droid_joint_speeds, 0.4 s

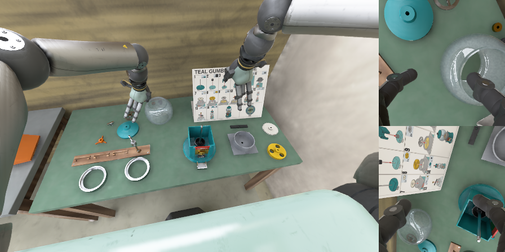R joints 128 47 -122 109 -70 4 -46, 588 -278 338, 35 -3 -94, -91 -27 -33, 78, tips 0 -49 145, 23 102 129, 0 47 147, -23 102 129. L joints 106 7 -128 68 -64 11 -65, 692 138 202, 23 17 -96, 80 -60 9, 63, tips 0 41 145, 23 -101 130, 0 -39 147, -23 -102 130. Torso joints 727. Base. Camera 126 -13 726, 59 -10 -80, -17 -99 0

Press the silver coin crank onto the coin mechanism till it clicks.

[0.00, 0.00, 0.00, 0.00, 0.00, 0.00, 0.00, 0.38, 0.000, 0.000, 0.000, 0.000, 0.000, 0.000, 0.000, 0.000, 0.000, 0.000, 0.000, 0.000, -0.22, 0.14, 0.03, -0.47, 0.10, -0.20, -0.93, 0.50, 0.000, 0.000, 0.000, 0.000, 0.000, 0.000, 0.000, 0.000, 0.000, 0.000, 0.000, 0.000, -0.001, 0.000, 0.000, 0.000]
